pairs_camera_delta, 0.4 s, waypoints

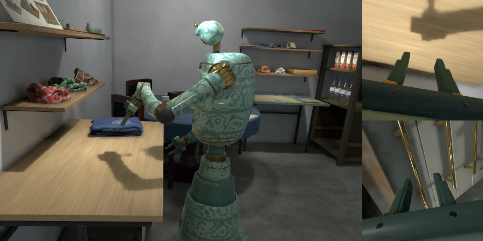R -96 222 2028, -85 51 11, 52 82 23, 38. L -308 10 1478, -55 81 20, 5 27 -96, 44. Base. Camera 1397, 5 -96 -26

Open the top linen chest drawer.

R: position x=-30 y=+3 z=+1 rotation rx=+0.2 ry=+0.3 rz=-0.9 | L: position x=-1 y=+1 z=+0 | base forward=+0 left=+0 turn_left=+0.0
